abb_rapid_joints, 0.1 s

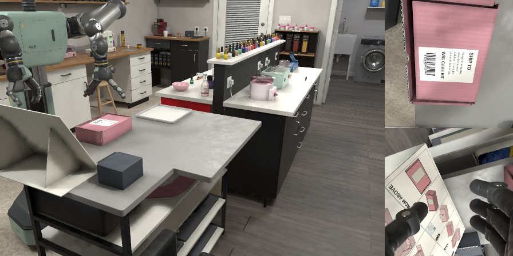R joints 105 60 -97 134 -84 -8 74, 463 -255 209, 31 0 -95, -1 100 0, 46, tips 0 -33 145, 23 31 147, 0 31 146, -23 31 147. L joints 110 12 -116 86 -70 18 0, 576 51 180, 4 1 -100, 96 28 5, 126, tips 0 101 126, 23 -101 129, 0 -102 129, -23 -101 129. Torso joints 746. Base. Camera 1817 -784 588, -60 71 -36, 76 65 1
T_ROB_R: MoveAbsJ [105.1,59.7,-97.3,134.4,-83.8,-7.9,73.7], vmax, fine, tool0;
T_ROB_R: g_MoveTo 45.8;
T_ROB_R: Set_thumb [0.0,-32.6,144.9];
T_ROB_R: Set_index [23.0,31.1,146.8];
T_ROB_R: Set_middle [0.0,30.9,146.5];
T_ROB_R: Set_ring [-23.0,31.2,146.7];
T_ROB_L: MoveAbsJ [110.0,11.5,-115.7,86.0,-69.6,18.2,-0.1], vmax, fine, tool0;
T_ROB_L: g_MoveTo 126.1;
T_ROB_L: Set_thumb [0.0,101.2,126.1];
T_ROB_L: Set_index [23.0,-101.5,129.1];
T_ROB_L: Set_middle [0.0,-101.5,129.1];
T_ROB_L: Set_ring [-23.0,-101.5,129.3];
Set_torso [746.0];
Set_base [0.0,0.0,0.0];

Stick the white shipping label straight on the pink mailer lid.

T_ROB_R: MoveAbsJ [105.1,59.5,-97.3,134.3,-83.8,-7.9,73.7], vmax, fine, tool0;
T_ROB_R: g_MoveTo 46.3;
T_ROB_R: Set_thumb [0.0,-33.1,144.7];
T_ROB_R: Set_index [23.0,31.2,146.7];
T_ROB_R: Set_middle [0.0,31.0,146.4];
T_ROB_R: Set_ring [-23.0,31.3,146.6];
T_ROB_L: MoveAbsJ [108.0,11.9,-116.5,85.5,-68.5,17.3,-0.9], vmax, fine, tool0;
T_ROB_L: Set_thumb [0.0,102.6,124.8];
T_ROB_L: Set_index [23.0,-102.6,128.1];
T_ROB_L: Set_middle [0.0,-102.2,128.5];
T_ROB_L: Set_ring [-23.0,-102.2,128.5];
Set_base [0.2,-0.1,0.0];
